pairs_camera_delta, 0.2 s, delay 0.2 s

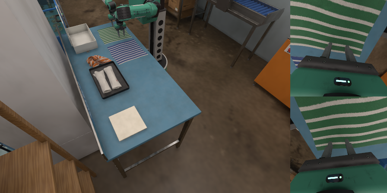R -343 -818 1781, 2 59 80, -90 37 -25, 43. L -251 -657 1661, 0 60 80, 90 -35 26, 45. Base. Camera 967, -1 -60 -80

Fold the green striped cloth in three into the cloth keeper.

R: position x=+0 y=+4 z=+4 | L: position x=-1 y=+4 z=+4 | base forward=+0 left=+0 turn_left=+0.0
